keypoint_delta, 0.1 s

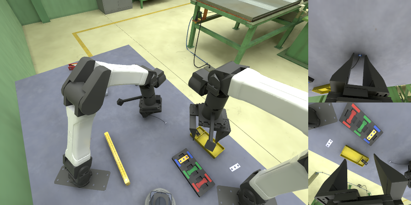R 179 504 266, 1 100 -2, -99 2 15, 75. L -49 629 471, 14 99 0, 5 0 100, 30. Camera 642, 0 76 65, 100 0 0

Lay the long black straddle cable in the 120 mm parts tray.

R500500500500500500500500500 L500500500499500489501500511
